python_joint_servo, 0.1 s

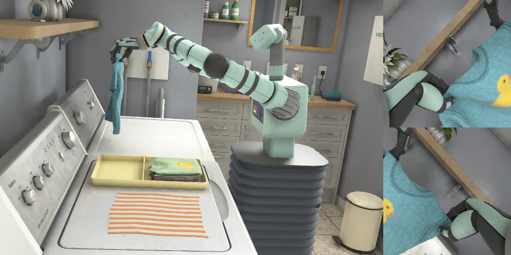R joints 99 42 -46 64 74 -82 59, 702 -133 342, 42 5 -91, 90 10 42, 0, tips 13 33 104, 17 46 105, 3 45 104. L joints 115 38 -76 58 84 -69 67, 702 56 341, 42 -4 -91, -90 10 -42, 0, tips 14 -36 102, 18 -49 105, 4 -48 104. Torso joints 269. Base. Camera 573 1702 529, -11 -96 -26, -99 9 8
right.servo_j([1.732, 0.730, -0.804, 1.124, 1.289, -1.438, 1.024])
right.gripper.move(0.000)
right.move_thumb(0.013, 0.033, 0.104)
right.move_index(0.017, 0.046, 0.105)
right.move_middle(0.003, 0.045, 0.104)
left.servo_j([2.007, 0.657, -1.318, 1.013, 1.473, -1.213, 1.170])
left.gripper.move(0.000)
left.move_thumb(0.014, -0.036, 0.102)
left.move_index(0.018, -0.049, 0.105)
left.move_middle(0.004, -0.048, 0.104)
torso.move(0.269)
base.move(0.000, 0.000, 0.000)

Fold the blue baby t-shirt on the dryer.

right.servo_j([1.681, 0.756, -0.808, 1.207, 1.267, -1.435, 1.071])
right.move_thumb(0.014, 0.046, 0.099)
right.move_index(0.017, 0.035, 0.101)
right.move_middle(0.003, 0.041, 0.102)
left.servo_j([1.980, 0.689, -1.334, 1.103, 1.430, -1.207, 1.240])
left.move_thumb(0.014, -0.045, 0.099)
left.move_index(0.017, -0.041, 0.101)
left.move_middle(0.004, -0.046, 0.103)
